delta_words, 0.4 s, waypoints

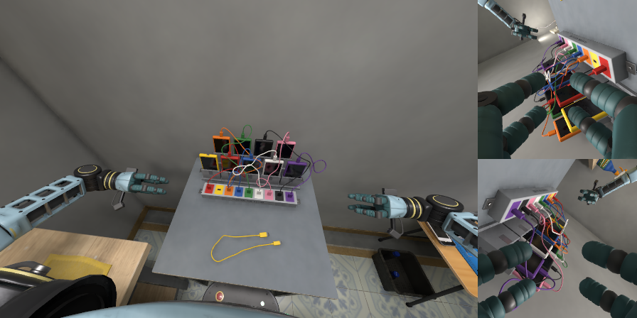R 353 475 236, -95 21 21, -29 -78 -55, 37, tips 19 -27 111, 19 27 111, -19 27 111, -19 -27 111. L -265 473 298, 97 22 0, -21 90 39, 21, tips 19 19 131, 19 -18 131, -19 -18 131, -19 19 131. Base. Camera 624, 0 75 67, 100 0 0

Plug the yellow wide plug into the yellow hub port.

R right 1 down 1 away 1 close 1t500500500i500501500m500500500r500500500 L right 90 down 10 near 30 tipnear 33 ccw 9 tipleft 1i500500500m500499500r500500500 B500500500
